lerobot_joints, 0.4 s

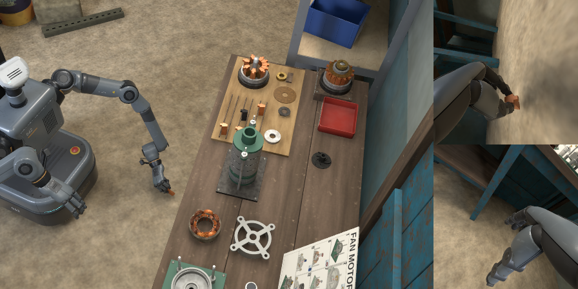R joints 39 102 0 128 97 -86 48, 478 -288 645, 0 0 -100, 100 0 0, 96, tips 17 -13 122, 29 106 123, 6 107 125, -18 107 121. L joints 62 46 -126 59 -94 -36 152, 587 225 52, 64 6 -76, -32 93 -19, 1, tips 16 -32 123, 24 -56 125, 6 -44 63, -13 -42 57. Torso joints 50. Base. Camera 1231 -873 2143, -21 56 -80, 91 41 5
{"right_j1.pos": 39.3, "right_j2.pos": 101.5, "right_j3.pos": -0.4, "right_j4.pos": 127.7, "right_j5.pos": 96.7, "right_j6.pos": -85.7, "right_j7.pos": 48.1, "right_grip.pos": 100, "right_thumb_x.pos": 16.8, "right_thumb_y.pos": -12.7, "right_thumb_z.pos": 121.9, "right_index_x.pos": 29.1, "right_index_y.pos": 106.0, "right_index_z.pos": 123.5, "right_middle_x.pos": 5.6, "right_middle_y.pos": 107.0, "right_middle_z.pos": 124.6, "right_ring_x.pos": -18.0, "right_ring_y.pos": 106.8, "right_ring_z.pos": 121.1, "left_j1.pos": 61.5, "left_j2.pos": 45.9, "left_j3.pos": -125.9, "left_j4.pos": 59.5, "left_j5.pos": -94.3, "left_j6.pos": -35.9, "left_j7.pos": 151.9, "left_grip.pos": 1, "left_thumb_x.pos": 15.9, "left_thumb_y.pos": -32.5, "left_thumb_z.pos": 123.5, "left_index_x.pos": 24.3, "left_index_y.pos": -56.2, "left_index_z.pos": 124.8, "left_middle_x.pos": 5.6, "left_middle_y.pos": -44.0, "left_middle_z.pos": 63.4, "left_ring_x.pos": -13.5, "left_ring_y.pos": -41.8, "left_ring_z.pos": 57.0, "t1.pos": 50.2, "forward.pos": 0.0, "left.pos": 0.0, "turn_left.pos": 0.0}

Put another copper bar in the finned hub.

{"right_j1.pos": 39.2, "right_j2.pos": 101.5, "right_j3.pos": -0.3, "right_j4.pos": 127.7, "right_j5.pos": 96.8, "right_j6.pos": -85.6, "right_j7.pos": 48.1, "right_grip.pos": 100, "right_thumb_x.pos": 16.8, "right_thumb_y.pos": -12.7, "right_thumb_z.pos": 121.9, "right_index_x.pos": 29.1, "right_index_y.pos": 105.9, "right_index_z.pos": 123.5, "right_middle_x.pos": 5.6, "right_middle_y.pos": 107.0, "right_middle_z.pos": 124.6, "right_ring_x.pos": -18.0, "right_ring_y.pos": 106.8, "right_ring_z.pos": 121.1, "left_j1.pos": 63.1, "left_j2.pos": 46.2, "left_j3.pos": -126.2, "left_j4.pos": 59.7, "left_j5.pos": -95.2, "left_j6.pos": -35.0, "left_j7.pos": 153.5, "left_grip.pos": 1, "left_thumb_x.pos": 17.6, "left_thumb_y.pos": -41.4, "left_thumb_z.pos": 121.5, "left_index_x.pos": 23.4, "left_index_y.pos": -47.4, "left_index_z.pos": 121.1, "left_middle_x.pos": 5.6, "left_middle_y.pos": -44.0, "left_middle_z.pos": 63.3, "left_ring_x.pos": -13.3, "left_ring_y.pos": -41.7, "left_ring_z.pos": 56.7, "t1.pos": 50.2, "forward.pos": 0.0, "left.pos": 0.0, "turn_left.pos": 0.0}
